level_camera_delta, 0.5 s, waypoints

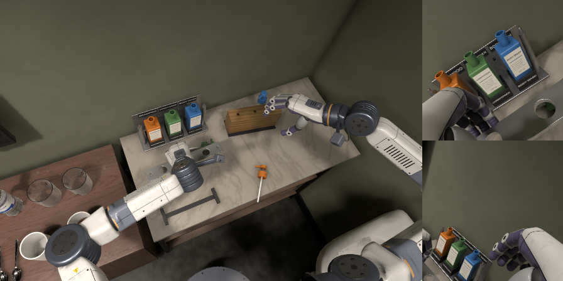R 244 709 410, -47 88 1, -69 -37 62, 62, tips 15 8 124, 21 85 125, 4 86 125, -13 86 122, -28 88 109. L -14 925 371, 9 99 9, 38 5 -92, 36, tips 16 -21 124, 20 -73 125, 3 -72 125, -13 -72 122, -27 -69 110. Camera 1055, 7 90 44, 100 -8 0

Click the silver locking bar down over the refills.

R500500500500500500499t500500500i500500500m500500500r500500500l500500500 L465429615501499500486t499473492i500516496m501509498r501504499l500500500
